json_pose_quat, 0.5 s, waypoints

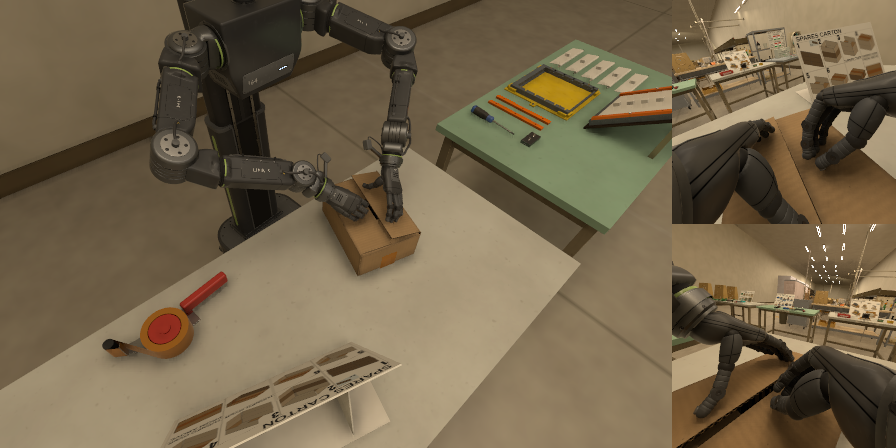R 565 -69 126, 14 62 -77, 98 0 17, 4, tips 12 31 105, 18 47 105, 4 48 106, -10 50 103, -23 50 92. L 583 -34 116, -18 -47 -87, -93 38 -1, 81, tips 13 31 89, 18 -110 90, 4 -112 91, -10 -113 87, -26 -105 71. Base. Camera 955 -636 893, -40 48 -78, 73 68 4
{"right": {"position": [0.565, -0.069, 0.126], "rotation": [0.173, -0.644, -0.687, -0.289], "gripper": 0.004, "thumb": [0.012, 0.031, 0.105], "index": [0.018, 0.047, 0.105], "middle": [0.004, 0.048, 0.106], "ring": [-0.010, 0.050, 0.103], "little": [-0.023, 0.050, 0.092]}, "left": {"position": [0.583, -0.034, 0.116], "rotation": [0.211, 0.538, -0.802, 0.150], "gripper": 0.081, "thumb": [0.013, 0.031, 0.089], "index": [0.018, -0.110, 0.090], "middle": [0.004, -0.112, 0.091], "ring": [-0.010, -0.113, 0.087], "little": [-0.026, -0.105, 0.071]}, "base": [0.000, 0.000, 0.000]}

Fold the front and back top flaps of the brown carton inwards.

{"right": {"position": [0.550, -0.109, 0.199], "rotation": [0.177, -0.644, -0.686, -0.290], "thumb": [0.013, 0.031, 0.105], "ring": [-0.013, 0.058, 0.106]}, "left": {"position": [0.597, 0.001, 0.182], "rotation": [0.217, 0.537, -0.802, 0.144], "thumb": [0.012, 0.031, 0.089], "index": [0.019, -0.110, 0.090], "middle": [0.003, -0.107, 0.093], "ring": [-0.010, -0.110, 0.088], "little": [-0.026, -0.105, 0.070]}, "base": [0.000, 0.000, 0.001]}
